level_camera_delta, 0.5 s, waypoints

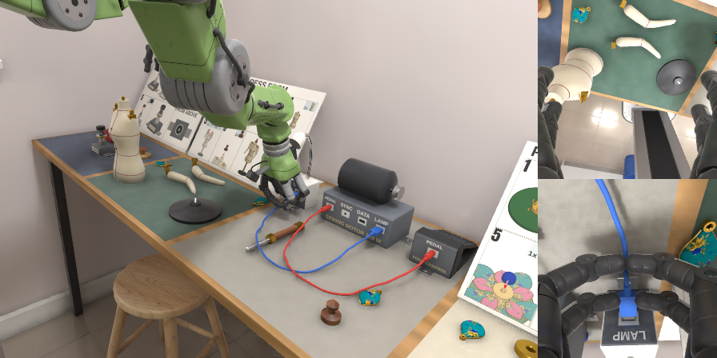R 65 413 846, 20 96 19, -68 0 73, 0, tips 19 -8 131, 18 6 131, -18 14 130, -18 -14 130. L -228 133 994, 0 100 0, 86 0 -51, 126, tips 18 74 147, 18 -74 147, -18 -74 147, -18 74 147. Base. Camera 434, 2 38 92, 100 -6 0

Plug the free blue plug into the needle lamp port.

R502489502506500494500t500509493i500486491m500487493r500512493 L500500500 B500500500
